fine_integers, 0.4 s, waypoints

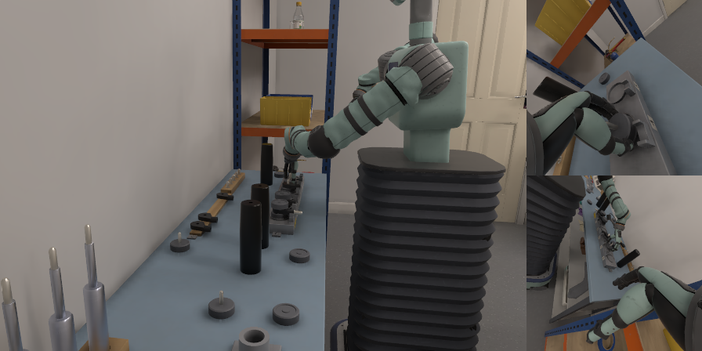R 170 -533 217, 0 0 -100, 70 71 0, 81, tips 13 -8 104, 18 84 106, 3 87 105. L 402 -171 47, 0 0 -100, -35 94 0, 43, tips 13 -10 105, 17 -65 105, 3 -66 105. Base. Camera 280 1314 451, 15 -96 -25, -99 -15 1
17046,-53307,21727,11901,29073,-6,8052,1317,-799,10403,1769,8368,10595,308,8658,10539,40207,-17116,4748,5504,-30887,-6,4323,1294,-984,10454,1731,-6532,10515,339,-6602,10545,0,0,0

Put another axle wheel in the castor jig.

17049,-53303,21729,11902,29076,1,8060,1323,-748,10464,1804,8659,10483,312,8646,10531,40289,-17091,5000,5508,-30885,-22,4792,1315,-724,10468,1753,-6808,10579,330,-6875,10559,1,3,0
